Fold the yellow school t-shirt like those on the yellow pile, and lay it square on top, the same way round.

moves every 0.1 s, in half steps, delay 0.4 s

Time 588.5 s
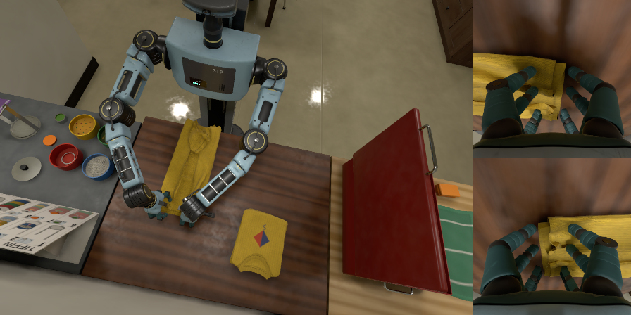C567 R450745292518598502518495598045t519469631i519531631m481531631r481469631e415680363 L478745286484598508480505402046t519531631i519469631m481469631r481531631e536679339

R502502509t500505500i500494500m500495500r500505500 L504504511t500495500i500505500m500505500r500495500
R502504509t500505500i500494500m500495500r500505500 L504504511t500495500i500505500m500505500r500495500
R502504511t500505500i500494500m500495500r500505500 L504504511t500495500i500505500m500505500r500495500
R502504511t500505500i500494500m500495500r500505500 L504504511t500495500i500505500m500505500r500495500
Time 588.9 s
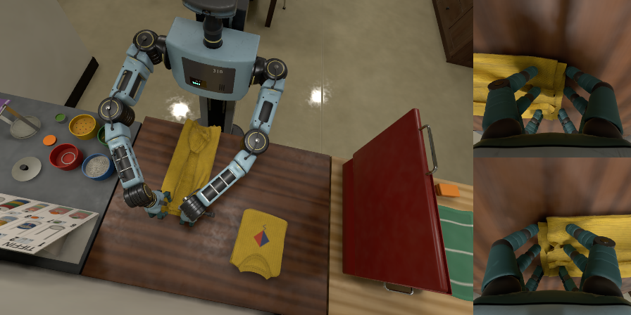C567 R450745293518598502518495598037t519474631i519527631m481526631r481474631e415680363 L478745287484598508480505402039t519527631i519472631m481473631r481526631e537679339

R502504511t500505500i500494500m500496500r500505500 L504504511t500495500i500505500m500505500r500495500
R502504509t500505500i500494500m500496500r500505500 L504504511t500495500i500505500m500505500r500495500
R502504509t500505500i500494500m500496500r500505500 L504504511t500495500i500504500m500504500r500495500
R502504509t500505500m500496500r500505500 L502506509t500495500i500504500m500504500r500495500
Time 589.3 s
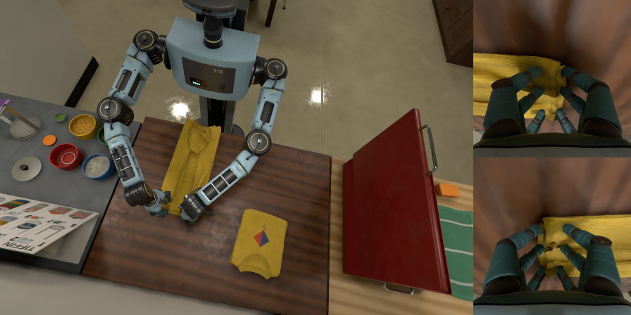C567 R451745294518598502518495598026t519480631i519522631m481520631r481480631e413681364 L478745288484598508480505402028t519521631i519477631m481479631r481521631e539679338

R502504509500500500500t500505500i500494500m500496500r500505500 L502504509t500495500i500504500m500504500r500495500
R502504509t500505500m500496500r500505500 L502504509t500495500i500504501m500504500r500495500
R502504511t500505500i500495500m500496500r500505500 L504504511t500495500m500505500r500495500
R502504511t500505500i500495500m500496500r500505500 L504506511t500495500i500503501m500505500r500495500
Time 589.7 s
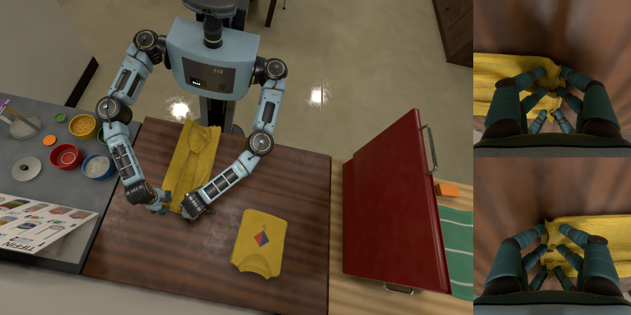C567 R451745295518598502518495598015t519486631i519517631m481516631r481485631e412681364 L478745290484598508480505402016t519515631i519482631m481484631r481515631e541679338

R502504509t500506500i500495500m500496500r500505500 Lt500495500i500504501m500505500r500494500
Rt500506499i500495500m500495500r500505500 Lt500494500i500504501m500505500r500494500
Rt500503499i500495500m500495500r500506500 L501504504t500493499i500504500m500505500r500494499
Ri500499500m500500499r500507500 Lt500498499i500499500m500506500r500493499
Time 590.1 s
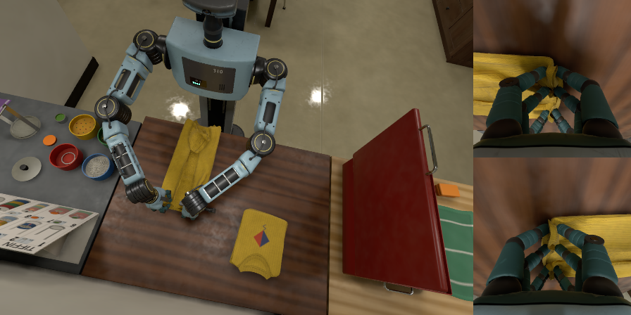C567 R451745297518598502518495598005t519491632i519513631m481511631r481491631e411681365 L479745291484598508480505402007t519510631i519487631m481489631r481510631e543680338

Rt500508497i500492497m500492497r500509496 Li500500499m500507499
Rt500518491i500478489m500477488r500523486 L501506502m500508499r500496499
Rt500526484i500466478m500464476r500533474 Lt500487494i500515494m500517491r500483491
Rt500528482i500463473m500461472r500537470 Lt500478488i500528485m500530480r500469480
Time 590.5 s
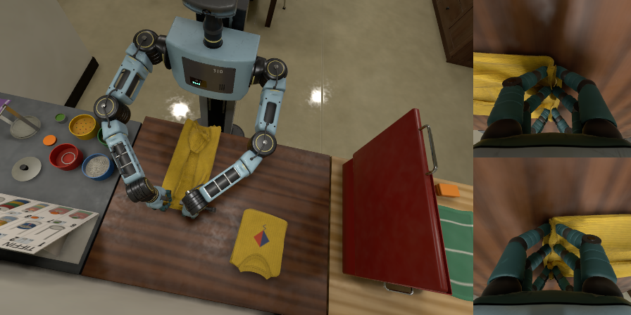C567 R451745297518598502518495598002t519492632i519511632m481510632r481493633e410681365 L479745291484598508480505402003t519508633i519489632m481491632r481508632e544680338

Rt500527482 Lt500472482i500537475m500538469r500460468
Lt500473483r500461469
Ri500463474 Lm500535472
Lr500463471
hold
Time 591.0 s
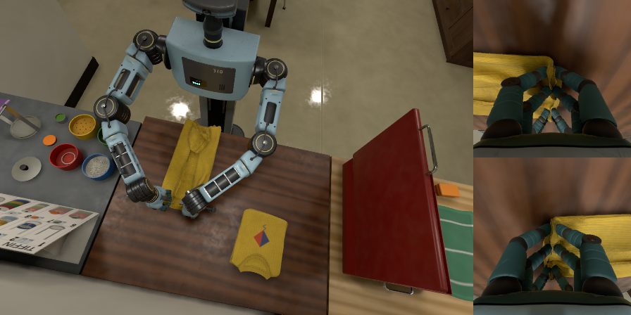C567 R451745297518598502518495598000t519494632i519510631m481510632r481494632e410681365 L479745291484598508480505402001t519507631i519489630m481494632r481507633e544680338

R501498502 L501498502
R501486504 L503486505
R501474506 L503474505
R502464509 L504464507
R503458513498500500500 L503458513500500502500
R504452517496500499500 L504452517498500501500
R503448521496500501500 L506448520496500501500
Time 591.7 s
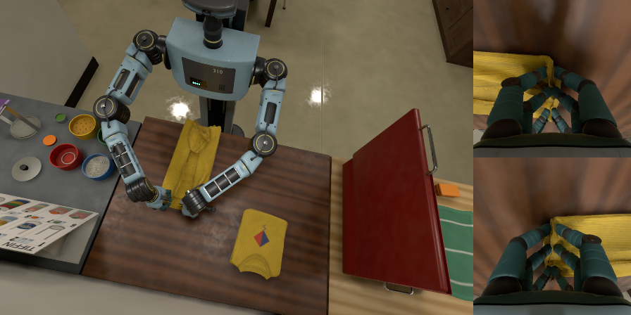C567 R451744297518598502518495598000t519494632i519510631m481510632r481494632e410681365 L479744292484598508480505402001t519506631i519489630m481496631r481505632e544680338

R503444521496502501500 L507446522496500501500
R505448524496502501500 L506448526496500501500
R506454528494502501500 L506452526494498501500
R505460530494500501500 L505458530494498501500
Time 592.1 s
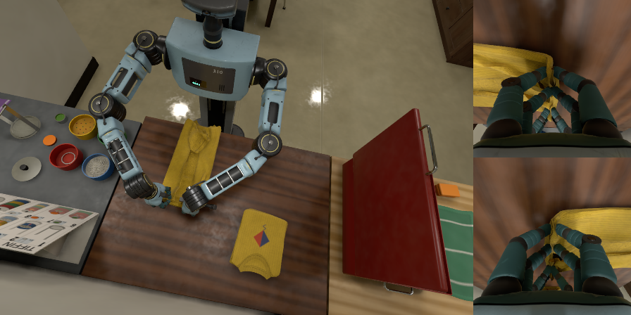C567 R452737299518598501518496598000t519494632i519510631m481510632r481494632e407679366 L479737293484598507480504402001t519506631i519489630m481496631r481505632e548677337

R505462530494500501500 L507462530494498501500
R505462530496500501500 L507464530496500501500
R505462530496500501500 L507464530496500501500
R504470526496500501500 L507470524496500501500
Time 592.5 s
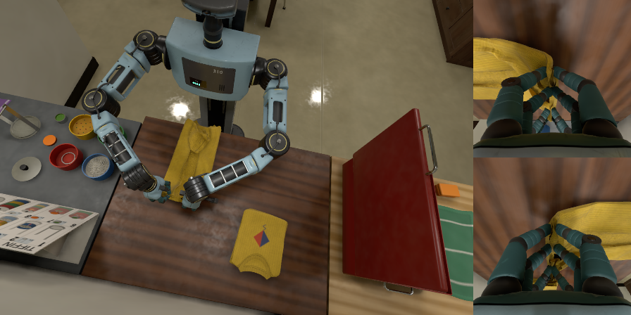C567 R452729303517598497519499598000t519494632i519510631m481510632r481494632e402676368 L480729297483598504481501402001t519506631i519489630m481496631r481505632e554674336

R502480517 L504480517
hold
hold
hold
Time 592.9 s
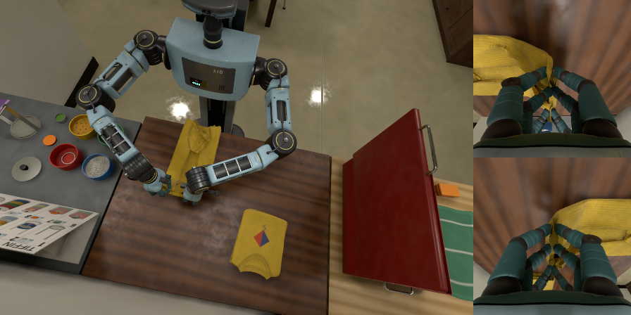C567 R453723307517598494519503598000t519494632i519510631m481510632r481494632e398675371 L481724301483598501482498402001t519506631i519489630m481496631r481505632e559672336

hold
R504486511e496486501 L502484511
R505472522e491482504 L503472521
R508460528498502501500 L503460530498500501500
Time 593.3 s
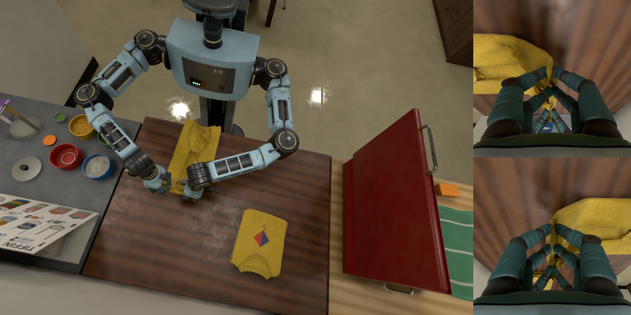C567 R453722308517598493519504598000t519494632i519510631m481510632r481494632e396674372 L481722303482598500482496402001t519506631i519489630m481496631r481505632e560671336

R507456532 L505456532
R509454533 L505454532
R507456530 L505456530
R505468524500500500500 L505468524
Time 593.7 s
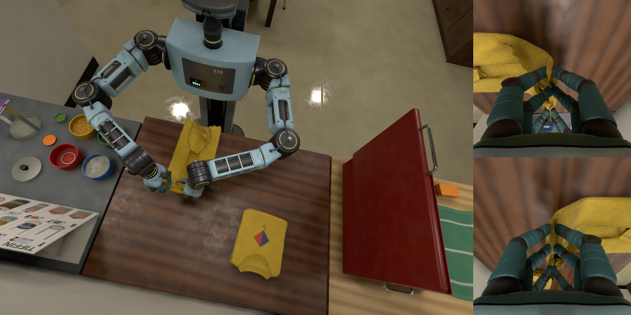C567 R454719310517598493519504598000t519494632i519510631m481510632r481494632e396672372 L481719304482598500482496402001t519506631i519489630m481496631r481505632e561670336

L503482513500500500500
hold
hold
L501500502
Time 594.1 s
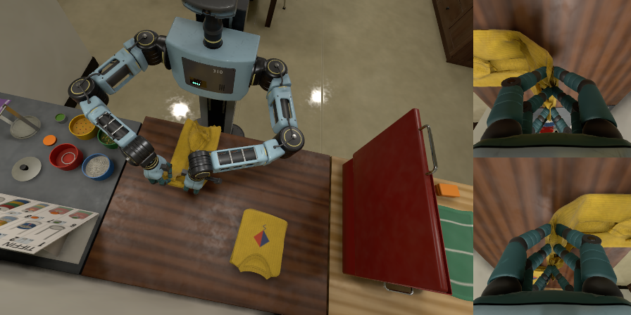C567 R455712315516598492520505598000t519494632i519510631m481510632r481494632e394670373 L482712309482598499482495402001t519506631i519489630m481496631r481505632e564668336

hold
hold
hold
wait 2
B496500500
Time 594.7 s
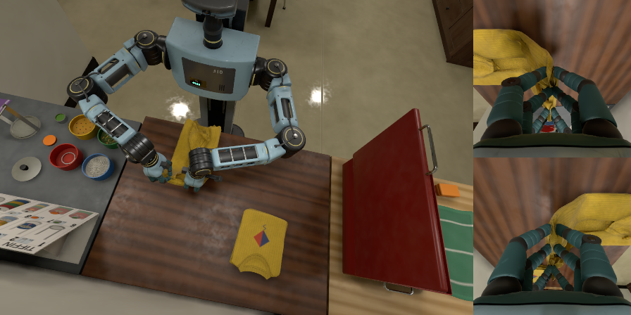C567 R455711316516598492520505598000t519494632i519510631m481510632r481494632e393669374 L482711310482598499482495402001t519506631i519489630m481496631r481505632e564667336

B485501500
L501498504498500500500 B469502499
B454502498
L503492513 B445502498
B442502499
B447503499
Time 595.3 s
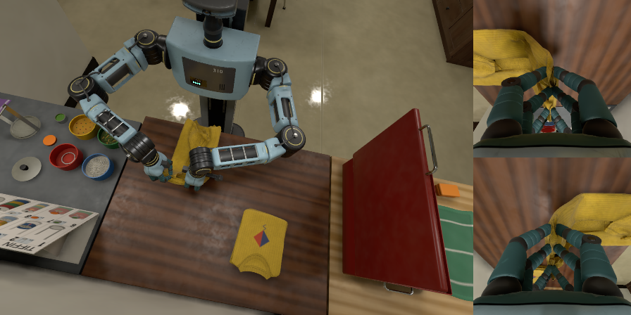C567 R456712318516598493520504598000t519494632i519510631m481510632r481494632e394669376 L483712312482598499482496402001t519506631i519489630m481496631r481505632e565667338

B457502499
B472501499
hold
hold
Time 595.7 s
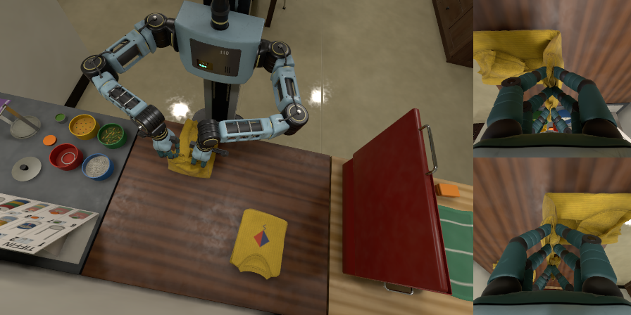C567 R461710342516598491521505598000t519494632i519510631m481510632r481494632e398669397 L488711336482598498481494402001t519506631i519489630m481496631r481505632e569667358

hold
hold
hold
hold
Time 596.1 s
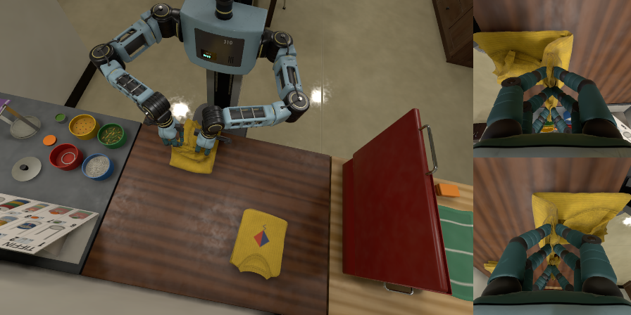C567 R463711352516598491521505598000t519494632i519510631m481510632r481494632e401669410 L490711346482598498481494402000t519506631i519489630m481496631r481505632e571667370

hold
hold
hold
hold
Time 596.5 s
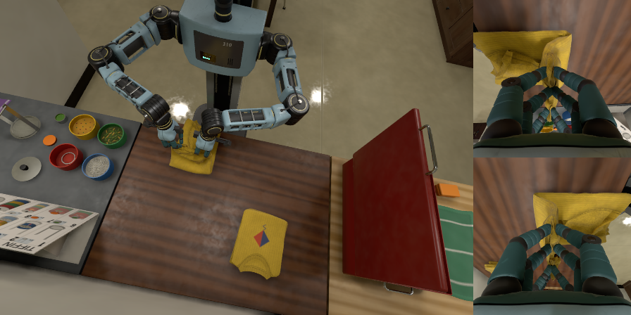C567 R462711351516598492521505598000t519494632i519510631m481510632r481494632e401669409 L490711345482598498481495402001t519506631i519489630m481496631r481505632e572667370

hold
hold
hold
hold
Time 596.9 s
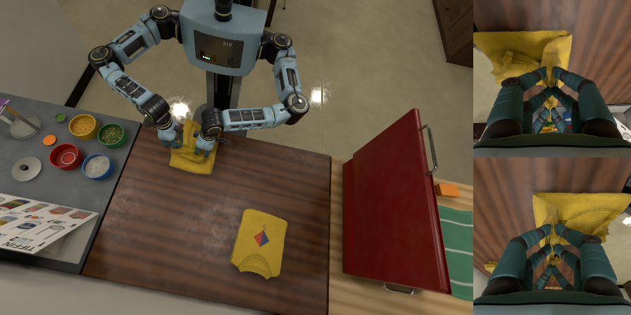C567 R462711351516598492521505598000t519494632i519510631m481509632r481494632e401669409 L490711344482598498481495402001t519506631i519489630m481496631r481505632e572667370

hold
R506502520498500501500 L506502520498500501500
R511506540494500501500 L512506538496498501500
R516510555492500500500 L515510553494498501500
R517512559492500500500 L518512557492498500500
R517514559491500502500 L515514559492498500500
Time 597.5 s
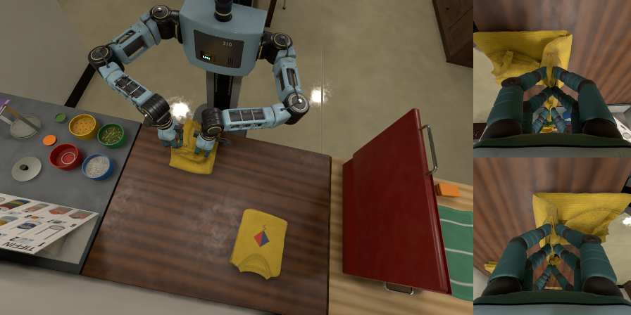C567 R462711351516598492521505598000t519494632i519510631m481509632r481494632e401669409 L490711345482598498481495402001t519506631i519489630m481496631r481505632e572667370

R517516559493500503500 L516516557494498501500
R514520557493500503500 L514520555493498503500
R513522552494502501500 L513522552493498503500
R511526550494502501500 L511526550491498502500
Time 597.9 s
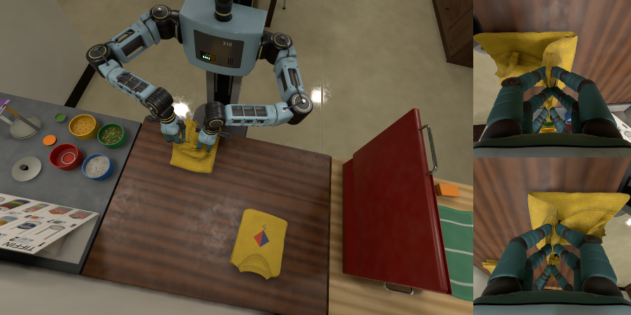C567 R464712357515598488521509597000t519494632i519510631m481509631r481494632e398670412 L491712351481598495482491402000t519506631i519489630m481496631r481505632e576668371

R511528550494502501500 L511528550
R511530550493500503500 L511530550494498501500
R510530547491500502500 L512530548494498501500
R511530543492500500500 L511530543492498500500
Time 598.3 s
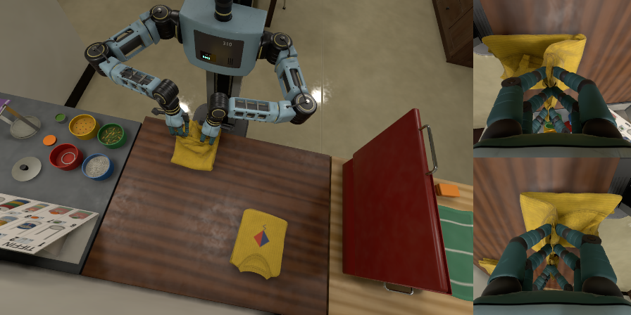C567 R467715366514598483521513597000t519494632i519510631m481509631r481494632e395672416 L494716359480598490483487402000t519506631i519489630m481496631r481505632e580669372

R509532541492502500500 L509532541492500500500
R508534539494502501500 L508534539491500502500
R508536537493502503500 L508536537493500503500
R508536535493502503500 L508536535493498503500
